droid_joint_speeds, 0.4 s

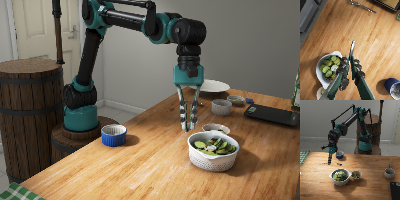R joints 20 27 92 -9 76 -126, 908 -334 158, 18 -22 -96, -95 -30 -10, 9. Camera 1191 -1054 499, -47 82 -34, 86 51 4

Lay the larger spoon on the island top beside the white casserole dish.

[0.14, 0.17, 0.40, 0.31, 0.50, -0.34, 1.00]
